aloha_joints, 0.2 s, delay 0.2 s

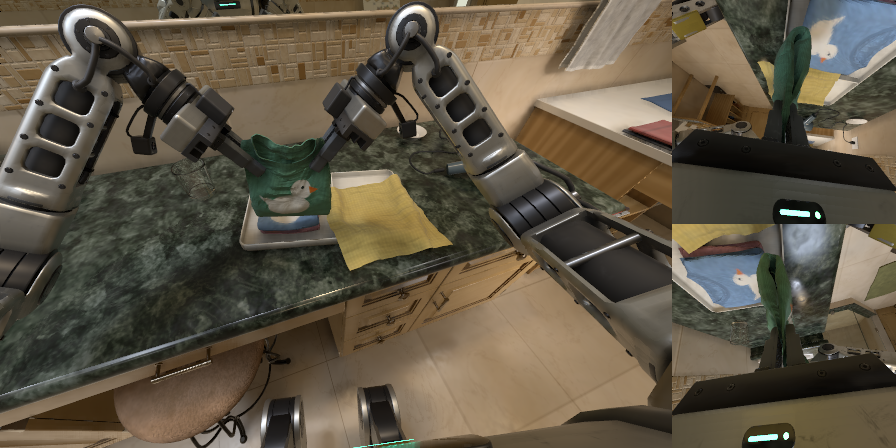R joints 63 18 -38 90 -94 98 143, 467 -11 210, -8 64 -77, -99 -12 0, 8. L joints 60 30 -33 94 -88 100 141, 464 88 209, -4 -63 -77, 100 -7 0, 7. Torso joints 316. Base. Head -6 48. Camera 118 -8 433, 67 -7 -74, -10 -99 0
[1.053, 0.517, -0.583, 1.649, -1.541, 1.751, 2.456, 0.06, 1.104, 0.319, -0.658, 1.566, -1.636, 1.719, 2.495, 0.07, 0.316, 0.000, 0.000, 0.000, -0.104, 0.836]

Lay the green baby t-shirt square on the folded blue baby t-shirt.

[1.035, 0.606, -0.645, 1.598, -1.430, 1.728, 2.408, 0.06, 1.071, 0.262, -0.696, 1.510, -1.642, 1.701, 2.543, 0.07, 0.316, 0.000, 0.000, 0.000, -0.104, 0.836]
